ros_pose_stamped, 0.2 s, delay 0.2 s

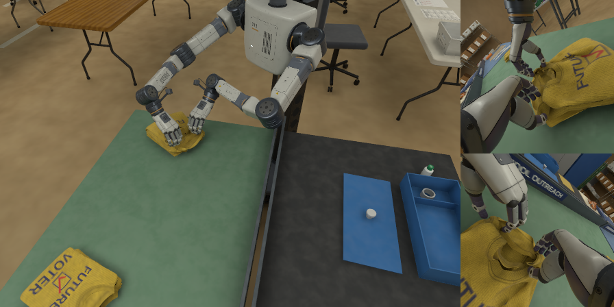R 629 -30 864, 0 0 -100, -17 99 0, 37, tips 15 21 124, 21 73 125, 4 73 125, -13 74 122, -28 76 109. L 502 -24 861, 14 2 -99, -97 -20 -14, 39, tips 15 -20 124, 21 -74 125, 4 -74 125, -13 -75 122, -27 -77 110. Camera 1078 882 1769, -46 -53 -71, -76 66 0
right_pose: {position: {x: 0.6288, y: -0.0298, z: 0.8644}, orientation: {x: 0.083, y: -0.997, z: 0.002, w: 0.001}}
right_gripper: {position: 0.0373}
right_thumb: {thumb_x: 0.0148, thumb_y: 0.0207, thumb_z: 0.1245}
right_index: {index_x: 0.0208, index_y: 0.0727, index_z: 0.1253}
right_middle: {middle_x: 0.0042, middle_y: 0.0733, middle_z: 0.1250}
right_ring: {ring_x: -0.0125, ring_y: 0.0737, ring_z: 0.1216}
right_little: {little_x: -0.0275, little_y: 0.0761, little_z: 0.1089}
left_pose: {position: {x: 0.5019, y: -0.0242, z: 0.8613}, orientation: {x: -0.772, y: 0.632, z: -0.046, w: 0.053}}
left_gripper: {position: 0.0394}
left_thumb: {thumb_x: 0.0149, thumb_y: -0.0197, thumb_z: 0.1244}
left_index: {index_x: 0.0210, index_y: -0.0742, index_z: 0.1252}
left_middle: {middle_x: 0.0044, middle_y: -0.0739, middle_z: 0.1251}
left_ring: {ring_x: -0.0128, ring_y: -0.0752, ring_z: 0.1216}
left_little: {little_x: -0.0273, little_y: -0.0766, little_z: 0.1096}

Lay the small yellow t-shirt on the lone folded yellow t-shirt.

right_pose: {position: {x: 0.6297, y: -0.0284, z: 0.8551}, orientation: {x: 0.083, y: -0.997, z: 0.002, w: 0.001}}
right_gripper: {position: 0.0376}
right_thumb: {thumb_x: 0.0148, thumb_y: 0.0202, thumb_z: 0.1244}
right_index: {index_x: 0.0208, index_y: 0.0724, index_z: 0.1251}
right_middle: {middle_x: 0.0042, middle_y: 0.0729, middle_z: 0.1246}
right_ring: {ring_x: -0.0126, ring_y: 0.0739, ring_z: 0.1216}
right_little: {little_x: -0.0275, little_y: 0.0759, little_z: 0.1089}
left_pose: {position: {x: 0.5017, y: -0.0232, z: 0.8496}, orientation: {x: -0.772, y: 0.632, z: -0.046, w: 0.053}}
left_gripper: {position: 0.0400}
left_thumb: {thumb_x: 0.0147, thumb_y: -0.0196, thumb_z: 0.1247}
left_index: {index_x: 0.0210, index_y: -0.0744, index_z: 0.1252}
left_ring: {ring_x: -0.0128, ring_y: -0.0747, ring_z: 0.1216}
left_little: {little_x: -0.0275, little_y: -0.0770, little_z: 0.1091}
